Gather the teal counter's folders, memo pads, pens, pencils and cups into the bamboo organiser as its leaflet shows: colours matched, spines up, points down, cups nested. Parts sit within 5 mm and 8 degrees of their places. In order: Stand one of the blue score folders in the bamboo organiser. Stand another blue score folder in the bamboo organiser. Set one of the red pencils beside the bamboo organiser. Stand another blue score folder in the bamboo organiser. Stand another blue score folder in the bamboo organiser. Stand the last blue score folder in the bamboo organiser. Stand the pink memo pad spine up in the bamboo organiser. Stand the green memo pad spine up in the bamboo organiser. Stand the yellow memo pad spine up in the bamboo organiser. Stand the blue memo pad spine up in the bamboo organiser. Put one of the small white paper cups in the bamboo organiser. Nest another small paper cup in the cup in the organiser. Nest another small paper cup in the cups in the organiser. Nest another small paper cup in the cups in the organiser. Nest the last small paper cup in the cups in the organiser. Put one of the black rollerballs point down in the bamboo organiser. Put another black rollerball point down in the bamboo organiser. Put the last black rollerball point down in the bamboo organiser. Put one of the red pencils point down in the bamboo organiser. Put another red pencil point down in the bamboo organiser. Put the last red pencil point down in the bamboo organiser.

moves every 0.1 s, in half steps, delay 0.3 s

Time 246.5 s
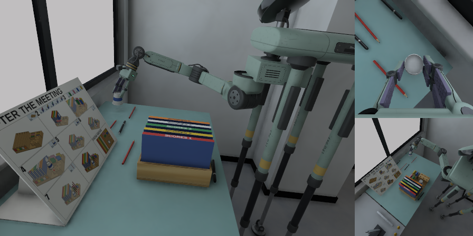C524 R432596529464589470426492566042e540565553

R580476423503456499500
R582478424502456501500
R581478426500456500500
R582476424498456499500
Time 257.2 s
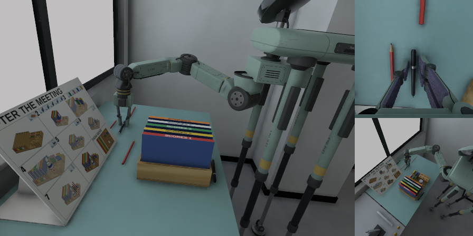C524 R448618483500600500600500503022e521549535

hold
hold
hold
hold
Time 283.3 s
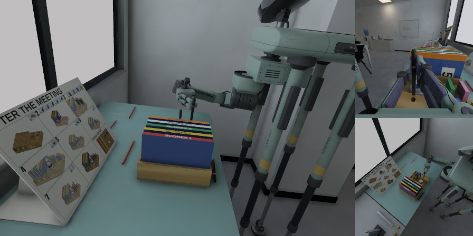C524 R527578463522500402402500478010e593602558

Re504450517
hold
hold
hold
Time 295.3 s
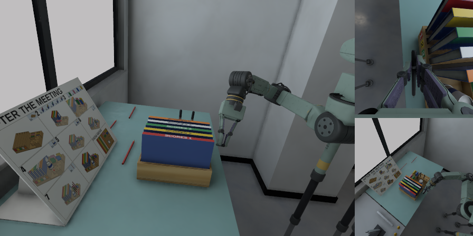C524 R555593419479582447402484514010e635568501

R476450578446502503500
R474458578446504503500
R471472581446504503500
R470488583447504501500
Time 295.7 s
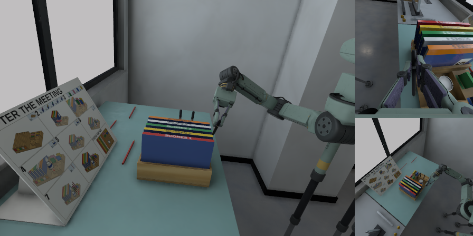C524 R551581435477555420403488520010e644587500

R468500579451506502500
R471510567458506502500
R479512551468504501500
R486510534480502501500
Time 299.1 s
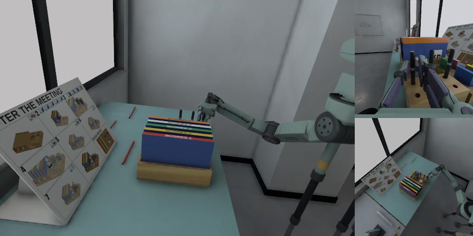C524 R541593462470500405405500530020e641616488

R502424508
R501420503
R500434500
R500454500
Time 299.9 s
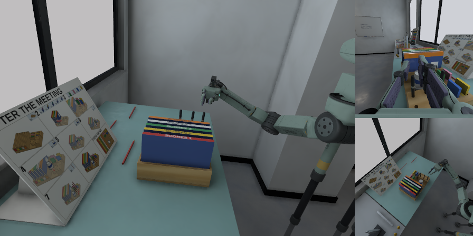C524 R543573468470501405405500530020e639605494

B501499500
B506496500
B515489500
B526481501
B536474501
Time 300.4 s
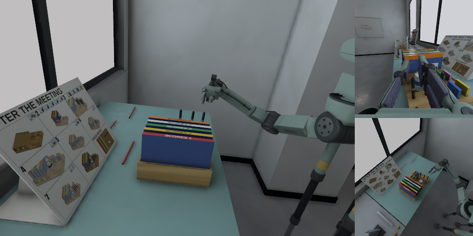C524 R543572468470500405405500530020e639605494

B543469501
B549465501
B553462502
B553462502
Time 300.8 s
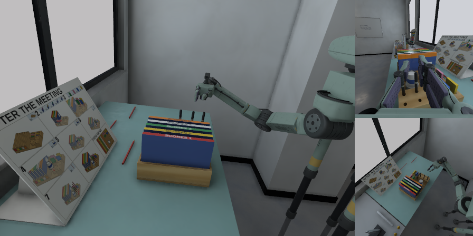C524 R534572475470500405405500530020e630605501

B551463502
B547466501
B540471501
B532477501
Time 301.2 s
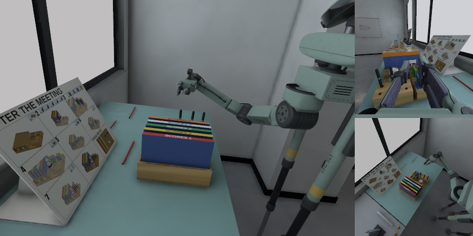C524 R512573491471500404404500529020e609605518

B522484501
B511492500
hold
hold
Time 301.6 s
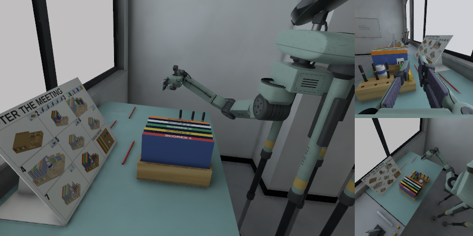C524 R495573505471500404404500529020e591605531

hold
hold
hold
hold
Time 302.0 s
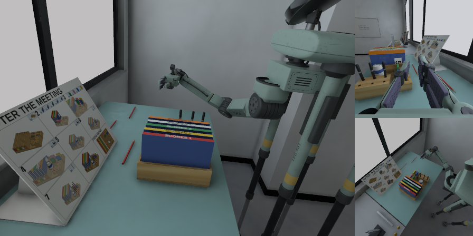C524 R493572506471500404404500529020e588605533

R492508502510500499500
R481516504521498497500
R467526507534498496500
R457538511545498493503
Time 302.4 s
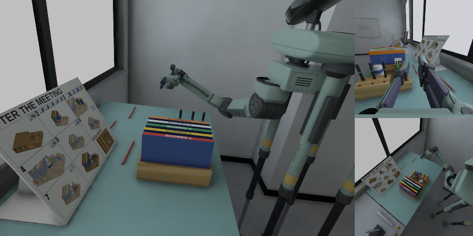C524 R493572506471500404404500529020e589605533

R452544512553498491503
R448546514558496492500
R445546515560496491500
R445546515560496491500
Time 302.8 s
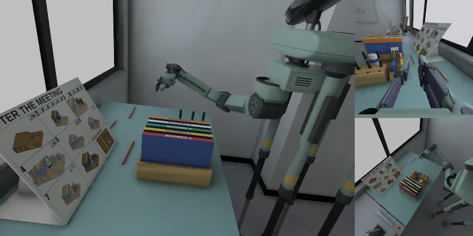C524 R486578508473522406404497527021e583595536

R447544516558494492500
R449546517559494490500
R449546517559494490500
R446544518560492491500
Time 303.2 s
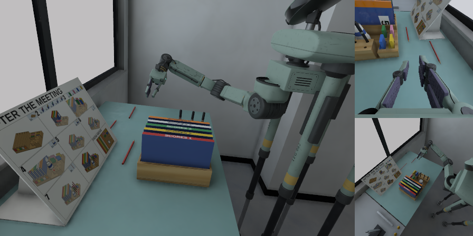C524 R475588511478560423403493521023e571579536

R446542518559490490500
R449542517557490489500
R453540517553490489500
R457536515550492489500
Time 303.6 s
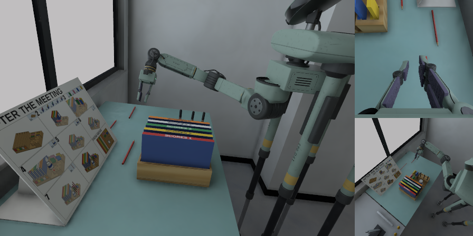C524 R464597515488588453401492512023e558566531

R466526512538494493500
R478518508525496495500
R490508505513498499500
R496504500504498500500
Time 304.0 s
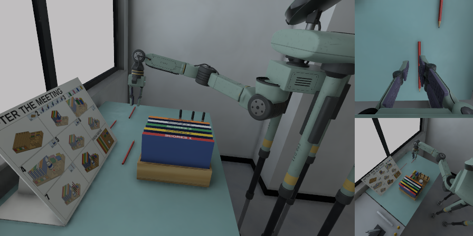C524 R454605518498599488400498503023e545558521

hold
hold
hold
hold
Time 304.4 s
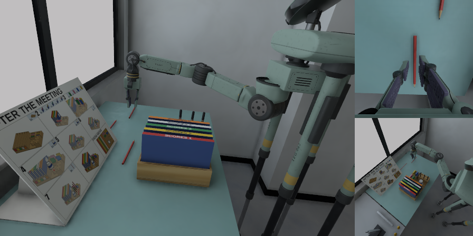C524 R451607519500600500400500501023e541557517

R503500499
hold
R501502498
hold
hold
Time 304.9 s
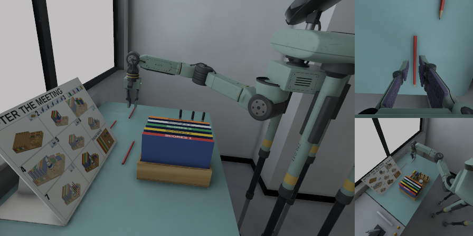C524 R451607519500600500400500500023e541557517

hold
R496512502
R493526503
R494540501
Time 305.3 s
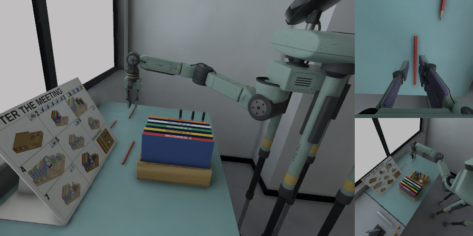C524 R451608519500600500400500500023e541557518

R497544501
R500538500
R499528502
R499514502
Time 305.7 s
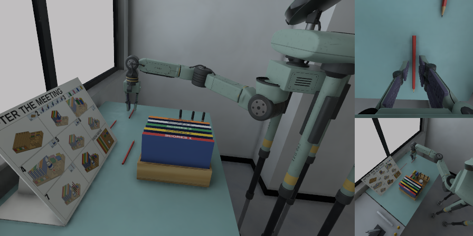C524 R450614519500600500400500500023e540559517

hold
hold
R500504500500500500490
R500504500500500500490
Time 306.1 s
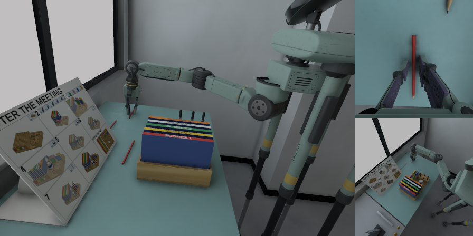C524 R450618520500600500400500500023e541562518

R500504500500500500490
R500504500500500500481
hold
hold
hold
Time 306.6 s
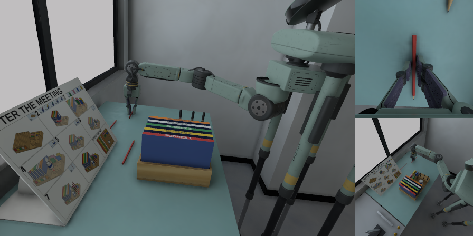C524 R450618520500600500400500500012e541562518

hold
hold
hold
Re503484499
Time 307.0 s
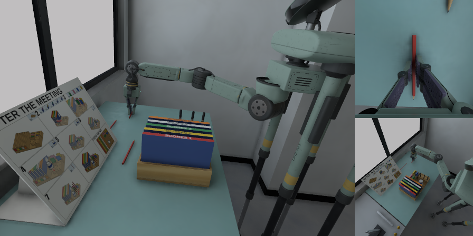C524 R450618520500600500400500500007e541562518

Re498466496
Re500454493
Re499452490
Re496456488
Re496452483
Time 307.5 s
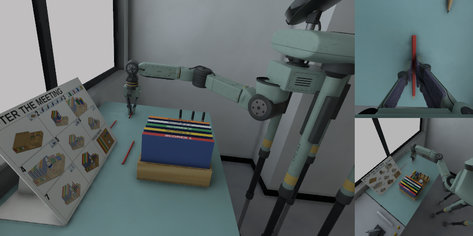C524 R450618520500600500400500500007e541559517

Re494454480
Re491458477
Re492460476
Re491466477
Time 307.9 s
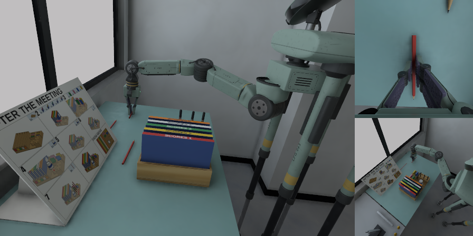C524 R450618520500600500400500500007e540549515

hold
hold
hold
R501486498497500498500
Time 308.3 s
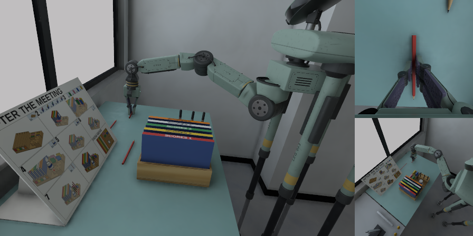C524 R450618520500600500400500500007e539541510

R505470496491500496500e505510508
R519452486475498494500
R533444474462498490500
R552436460451496488500
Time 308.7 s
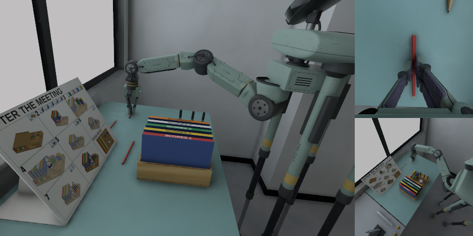C524 R450618519501600499400501500007e539540510

R566434449445494486500
R576438444441494488500
R580446442441496493500
R584452442438498496500
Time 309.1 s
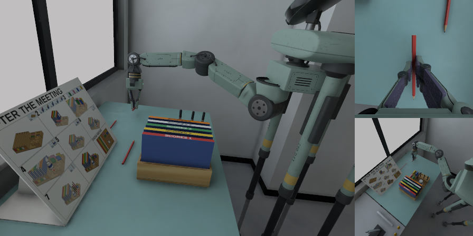C524 R457606514506597476400506498007e542542514

R584454442440496497500e579520555
R586454441444496498500
R588450440447496497500
R588448445451494495500
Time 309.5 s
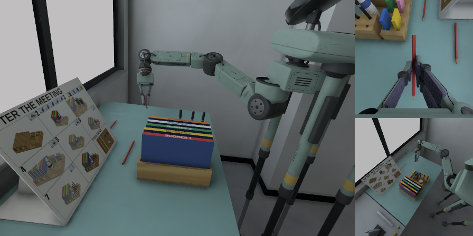C524 R473595502512578439401509492007e555543525

R588444445451494495500e574530533
R585444445451494495500e573530528
R585448445449494494500e569542525
R581466445450494496500e566560523
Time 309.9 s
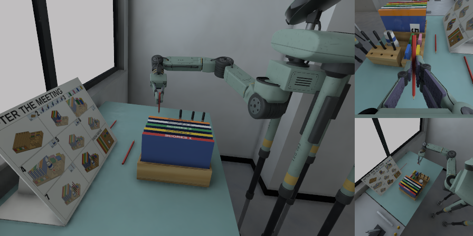C524 R491585490515551415401506486007e572548535

R568488446453494499500e553568517
R550504456463496498500e540564512
R531510470477498499500
R514508485488498500500
